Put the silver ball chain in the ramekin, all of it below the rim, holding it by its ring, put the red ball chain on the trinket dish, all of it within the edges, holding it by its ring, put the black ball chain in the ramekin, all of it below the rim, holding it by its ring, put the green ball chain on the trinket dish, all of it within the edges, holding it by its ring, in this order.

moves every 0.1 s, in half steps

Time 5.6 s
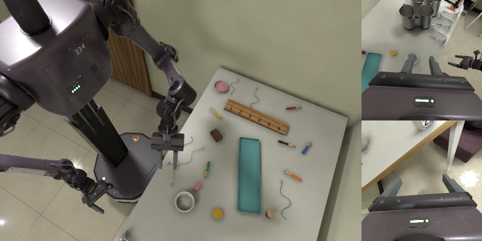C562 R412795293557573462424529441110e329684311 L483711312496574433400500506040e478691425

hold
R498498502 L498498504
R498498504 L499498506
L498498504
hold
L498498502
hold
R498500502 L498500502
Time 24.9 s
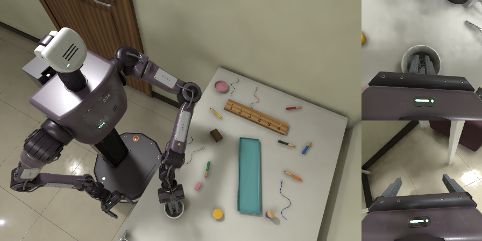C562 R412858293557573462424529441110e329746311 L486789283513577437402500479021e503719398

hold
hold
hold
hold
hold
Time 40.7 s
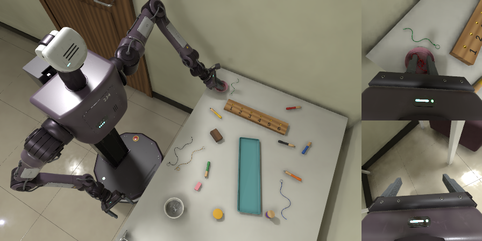C562 R412857293557573462424528441110e329746311 L554789459569572502503500400022e461686492

hold
hold
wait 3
L496484496
L493466493500504500507
L488450483500512500500
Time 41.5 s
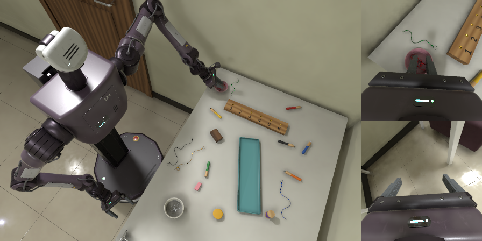C562 R412857293557573462424528441110e329746311 L553784457569572500501500400021e459685493

L481444474500520500500
L474458460502526500500e463486508
L467478447502532500500e474490504
L464490439500534500500e486490501
L460496438500536500500e488492501
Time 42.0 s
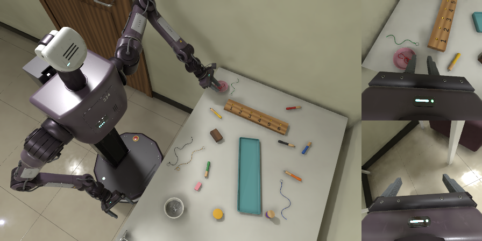C562 R412857293557573462424528441110e329746311 L545777444567572482473501404028e451681494

L458498436500536500500e492492501
L460498436500536500500e496496500
L460500436500536500500
L458500436500536500500
L458498436502536500500
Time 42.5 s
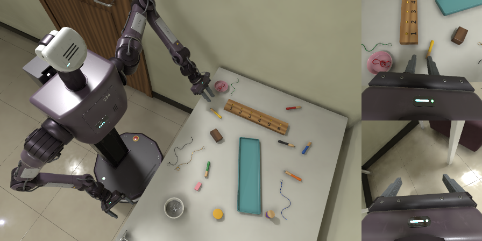C562 R412857293557573462424528441110e329746311 L534777427557573461442501418028e450679494

L460498436502534500500
L459498434500534502500
L458498436500536502500e514508499
L458498438500536500500
L458498438500536500500
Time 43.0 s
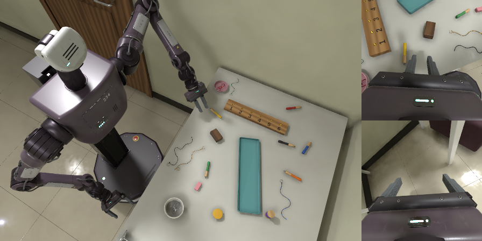C562 R412857293557573462424528441110e329746311 L523777410541573445419502442028e455680494

L456500438500536500500
L458498436500536500500
L458498438502534502500
L458500438502534502500
L458500438500536500500
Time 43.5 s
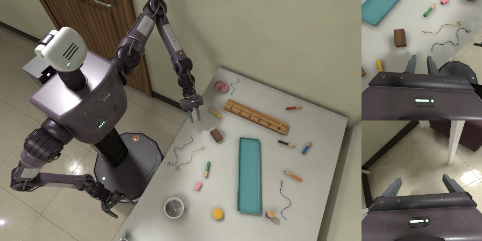C562 R412857293557573462424528441110e329746311 L511777392520574436404502472028e464683491

L458498438500536500500
L458498438502534500500
L458498438502536500500
L458498440500536502500
L458498440500534502500
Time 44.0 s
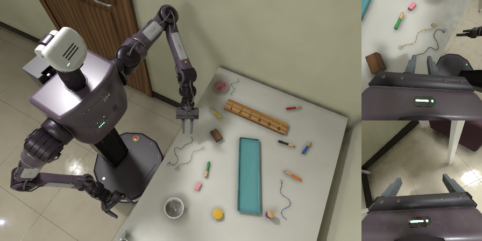C562 R412857293557573462424528441110e329746311 L500777375497575433400501506028e477689485

L458498438500534500500
L458498440500536500500
L458498440502536500500
L456498440502536500500
L456498440500534500500e556522436
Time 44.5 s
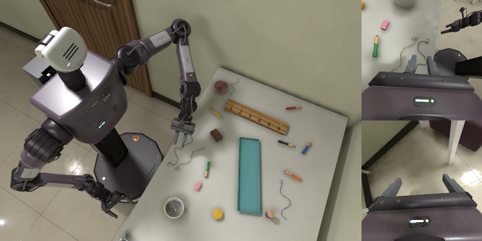C562 R412857293557573462424528441110e329746311 L489777358475575439408501539028e492698472

L458498440500534500500
L458498440502536500500
L458500442502536500500
L463498447500532500500
L468498457500530500500
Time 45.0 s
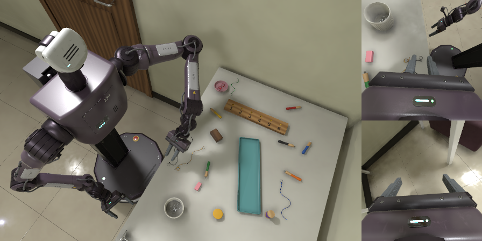C562 R412858293557573462424528441110e328746311 L478777343457575451425500566028e505703452

L475504470500524500500
L484514481500516500500
L493530491500508500500
L498544498
L498538502
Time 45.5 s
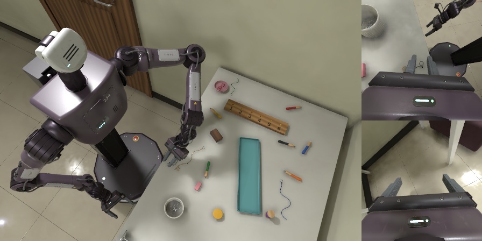C562 R412858293557573462424529441110e328746311 L475784339452575456433500574028e508707441

L498526502
L500512500
L498504500
hold
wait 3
L500498502
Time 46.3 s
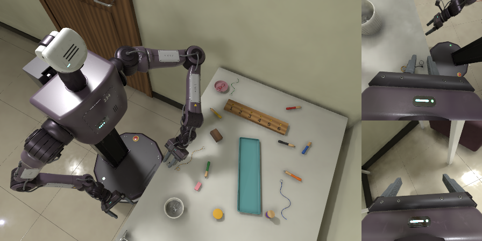C562 R412857293557573462424529441110e328746311 L475787339452575456432500574028e508708441

hold
L500500502
L500500502
hold
hold
L498506502500500500497
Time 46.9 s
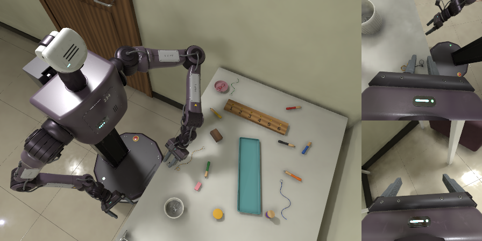C562 R412857293557573462424529441110e328746311 L476787339452575456432500574028e508708441

L498512502500500500496
L496518502
L498520502
L498518502
L498510500500500500497
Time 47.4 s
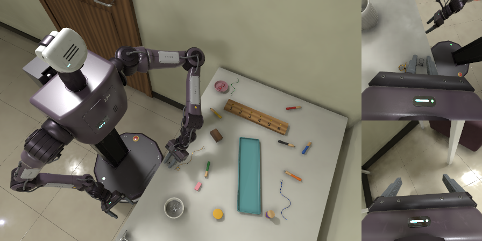C562 R412857293557573462424529441110e328746311 L475792340452575456432500574021e507710440

L498504500
hold
hold
L498502500500500500497
hold
L498502500500500500497
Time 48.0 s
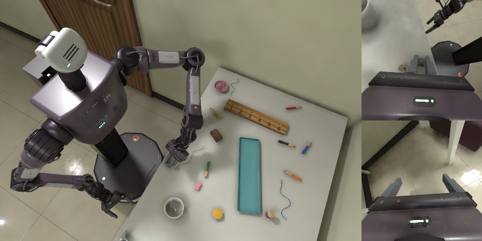C562 R412857293557573462424529441110e328746311 L476792339451575455432500574018e507710440

hold
L498502500500498500497
hold
hold
L498502502502500500496
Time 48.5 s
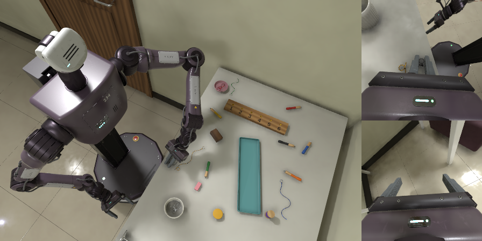C562 R412857293557573462424529441110e328746311 L476792339452575455432500573014e507710440

L498502502502500500509
hold
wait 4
L498490502
L498474502
L500444500
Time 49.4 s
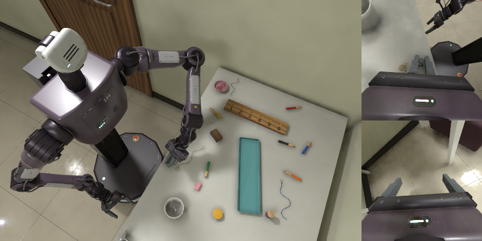C562 R412858293557573462424529441110e328746311 L475791339452575456432499573014e507709441

L498420500
L498404500498494500500e500458526
L500396500496488500500
L500394500494482503500
L500394500494476503500
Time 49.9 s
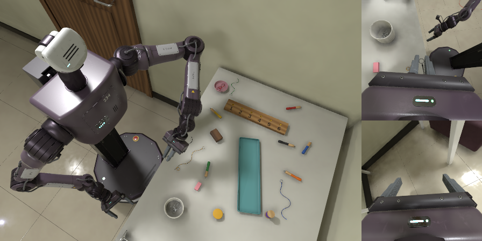C562 R412857293557573462424529441110e329746311 L476764339456574450426501567014e507700449

L500394496492474503500
L501394492492474503500
L504394482492472503500
L505394471492472503500
L506398461492472503500e507468485
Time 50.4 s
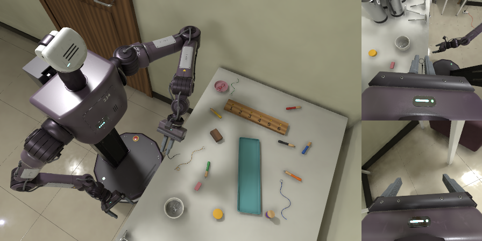C562 R412857293557573462424529441110e329746311 L477738337468570436412503547014e504693455

L508404453492472503500
L510414441492472501500
L513426430492470501500
L514440420492470503500
L516452414492472503500
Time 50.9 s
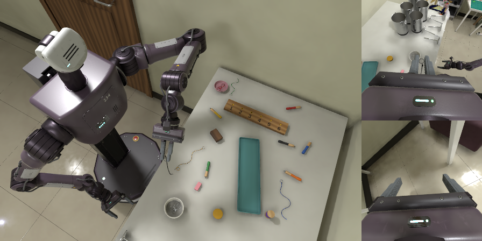C562 R412857293557573462424528441110e329746311 L480715321486564425402503522014e510685440

L518464412492472501500
L518476412492470501500
L516488418492470501500
L515496426490472501500
L512498439492474501500
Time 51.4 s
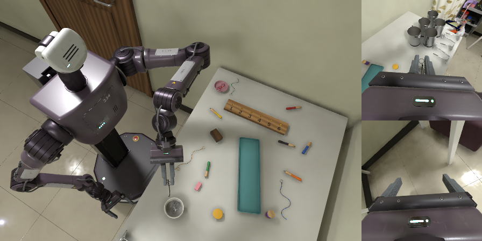C562 R412858293557573462424529441110e328746311 L485707294507558419400501492014e512681417

L511500449494478501500
L508500459496484500500
L505500469496492500500
L504500482498496500500
L503500492
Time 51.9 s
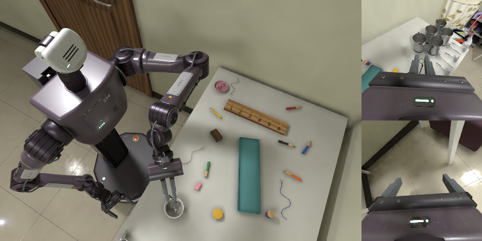C562 R412858293557573462424529441110e328746311 L487708284517555418402500480014e510680405

L502498498
hold
hold
hold
hold
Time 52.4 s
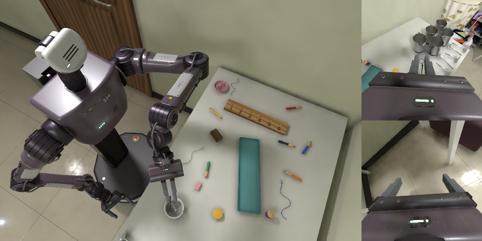C562 R412858293557573462424529441110e328746311 L488708283517556419402500479014e510680405

hold
L499500506
hold
hold
hold
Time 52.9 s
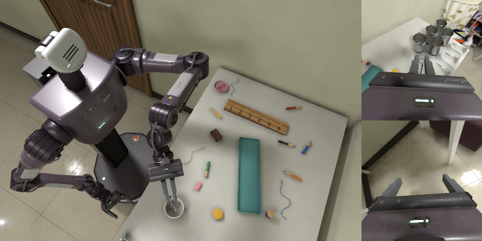C562 R412858293557573462424529441110e328746311 L487708283517556419402500479014e510680405

hold
hold
hold
hold
hold
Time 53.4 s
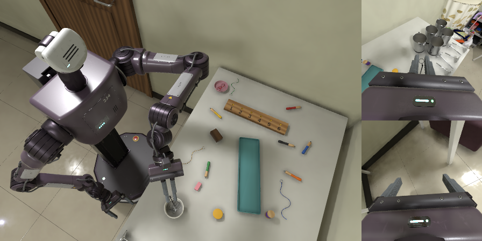C562 R412858293557573462424529441110e328746311 L487708283517556419402500479014e510680405

hold
hold
hold
hold
hold
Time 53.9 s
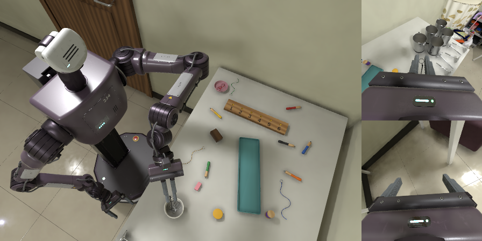C562 R412858293557573462424529441110e328746311 L487708283517556419402500479014e510680405

hold
hold
hold
hold
hold
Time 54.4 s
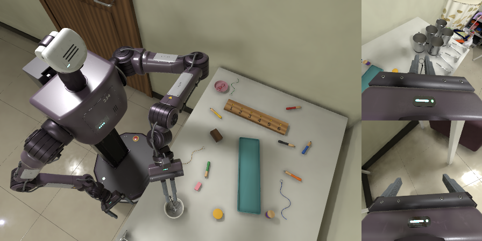C562 R412858293557573462424529441110e328746311 L487708283517556419402500479014e510680405

hold
hold
hold
L498508504
L498524504502500500500e500502500
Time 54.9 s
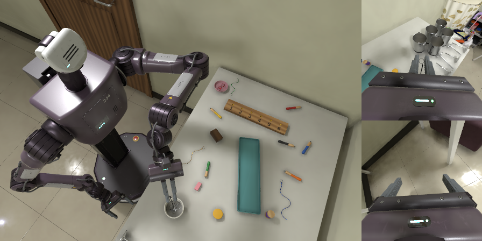C562 R412858293557573462424529441110e328746311 L487709283517556419402500479014e510680405

L500548502506500501500
L500568502508500501500
L500584502508500501500
L498592502510500503500
L498596502510500503500
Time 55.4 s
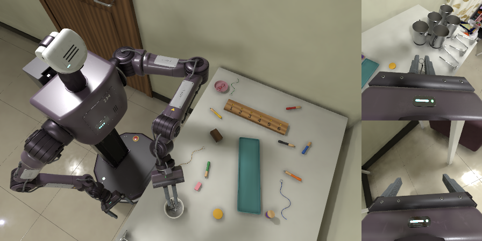C562 R412858293557573462424529441110e328746311 L488726283517561423402500479014e510687403

L498594502510500503500
L498594504510500503500
L498594504512500501500
L498594504512500501500
L498596504510500503500
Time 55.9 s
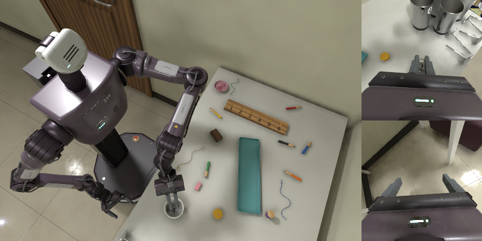C562 R412858293557573462424529441110e328746311 L487755283515571431402500479014e509697399

L497596506510500503500
L495592509510500503500e491530485
L495584507506500501500e489528485
L497576506504500502500
L497562506
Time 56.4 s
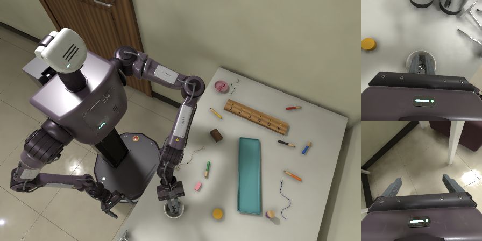C562 R412858293557573462424529441110e329746311 L487780284513576437402500479014e506706396

L498546504500500500500
L500532502
L498518502
hold
L500500502
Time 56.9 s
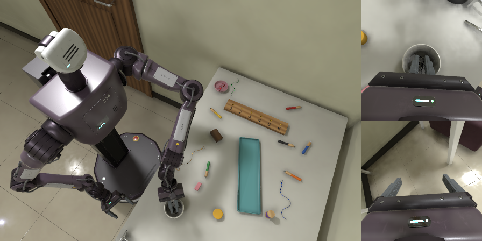C562 R412858293557573462424529441110e329746311 L486788284513577437402500479014e505710395

L500498502
hold
L498498502500500500510
L500498502500500500507
hold
hold
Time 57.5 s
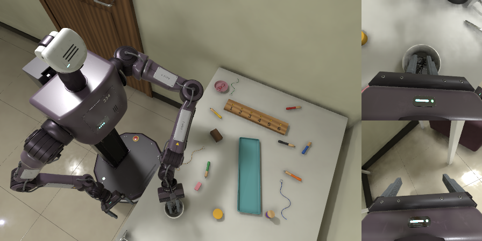C562 R412858293557573462424529441110e329746311 L486788284513577437402500479024e505710395

hold
hold
hold
hold
hold
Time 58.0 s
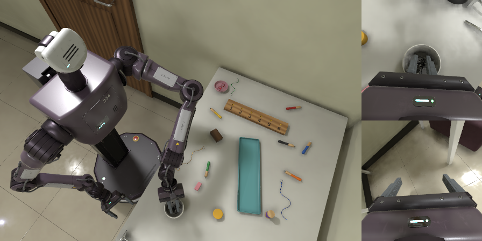C562 R412858293557573462424529441110e329746311 L486788284513577437402500479021e505710395

hold
hold
L501484506
L503466512500496500507
L512444525500488500500
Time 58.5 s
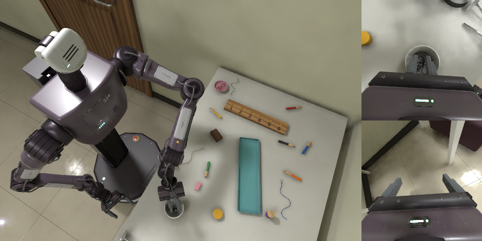C562 R412858293557573462424529441110e329746311 L487783285515577437403500477021e506709396

L520434542500480498500
L530446563500474498500
L538466579500468498500
L547484590500464498500
L549496596500462500500
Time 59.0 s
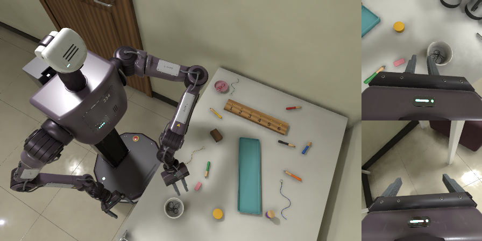C562 R412858293557573462424529441110e329746311 L496773302531576443411501454028e510705409

L548500598500462500500e508498560
L548500600502464498500e503498556
L548500600502464498500e501498554
L548502600500462498500
L550502600500462498500
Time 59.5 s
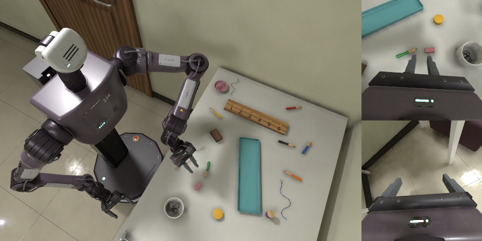C562 R412858293557573462424529441110e329746311 L509773329549575456432501426028e511704426

L548502598500462498500
L548500598502462498500
L548500600502464498500
L548500600500464498500
L546500600500462498500e490490543
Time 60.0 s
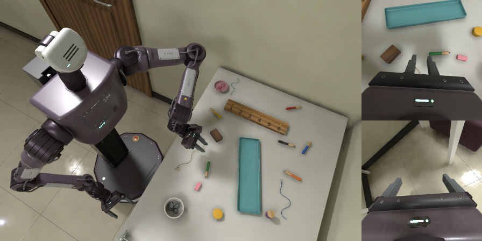C562 R412857293557573462424529441110e328746311 L524773358563574477464502407028e509704440

L546500598502462500500e492490539
L545500596502464500500e489482535
L546502598500464498500e490468537
L548498598500462498500e491466535
L546498598500462498500e487476535
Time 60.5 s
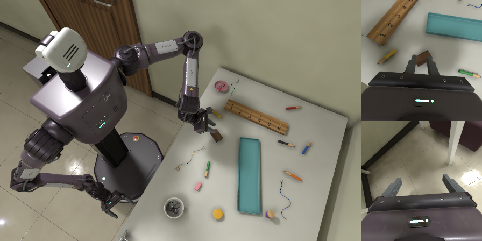C562 R412857293557573462424529441110e329746311 L537773384567574500498501400028e505698452

L546500598500464498500e480484538
L546500598502464498500
L543498596502464498500
L543498596500464498500
L543498596500464498500
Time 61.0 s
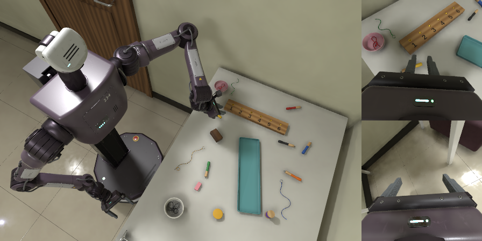C562 R412857293557573462424528441110e328746311 L549773408565573521529501404028e500695462

L543498596500464498500
L543498594500464498500
L543498596500464498500
L541498594500464498500
L536498585500466498500
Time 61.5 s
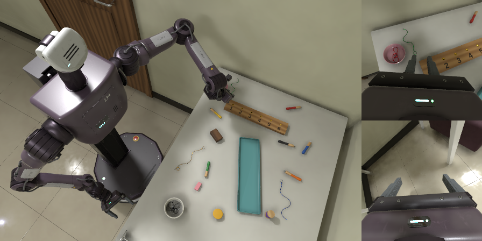C562 R412857293557573462424528441110e328746311 L562773437554572543562500422028e496695468

L531498573500468498500
L523510554500474500500
L513526535500484500500e511500485
L506546518502492498500
L501554506
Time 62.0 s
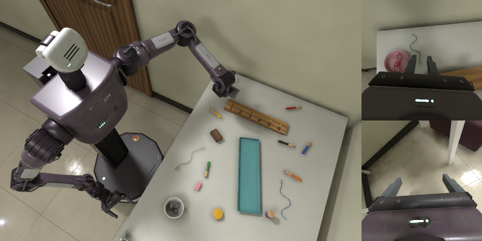C562 R412857293557573462424528441110e328746311 L568781448546572552575500434028e497695466

L496546500500500500500
L498526498
L498510498
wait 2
L498498500
hold
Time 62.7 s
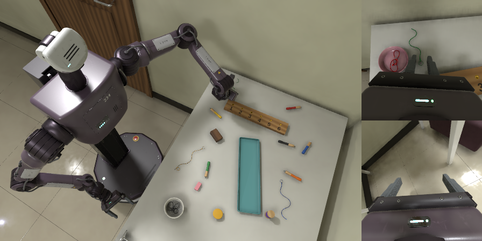C562 R412857293557573462424528441110e328746311 L568787448546572552575500434028e498698464

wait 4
L496496496
hold
L498496496
hold
hold
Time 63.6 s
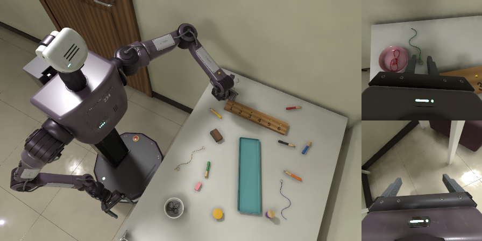C562 R412857293557573462424528441110e328746311 L567787447546572552575500434028e499698464

L498506500500498500497
L498514500500498500496
L498520500
L498520502
L498516502500500500497
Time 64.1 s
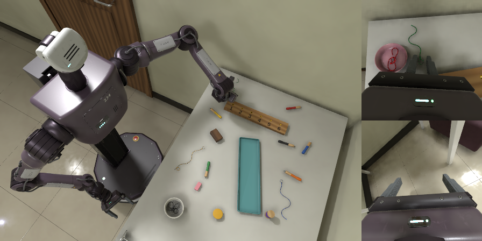C562 R412857293557573462424528441110e328746311 L568791448545572552575500434024e499699462

L498508500
L496502498
hold
hold
L496502498500500500497
